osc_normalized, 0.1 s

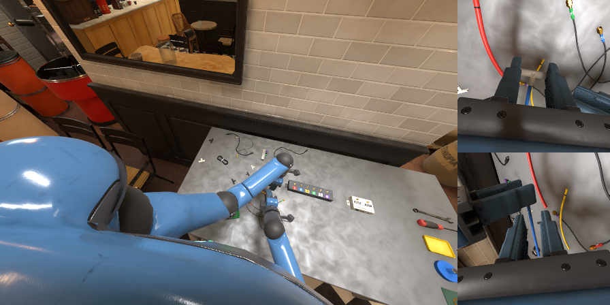R 450 -44 99, 83 20 -53, -51 -12 -85, 22. L 517 -56 78, -5 -1 -100, -98 -18 5, 35. Base. Camera 97 29 855, 55 23 -80, 38 -92 0

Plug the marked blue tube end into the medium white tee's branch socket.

[-0.017, -0.152, -0.021, -0.029, 0.142, -0.002, 0.54, 0.023, -0.005, -0.088, 0.013, -0.009, -0.026, 0.47, 0.000, 0.000, 0.000]
